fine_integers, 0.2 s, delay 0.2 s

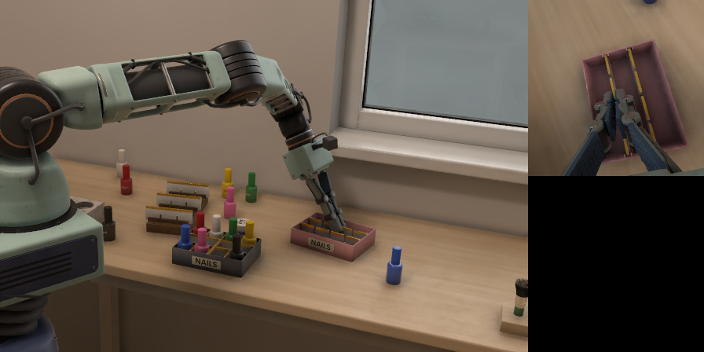R 715 9 41, 15 -49 -86, -96 -27 -1, 2. Camera -329 -894 637, 64 69 -34, 75 -66 4
71504,908,4085,21994,-16636,6148,202

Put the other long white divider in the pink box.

71506,910,4112,21996,-16638,6148,1500
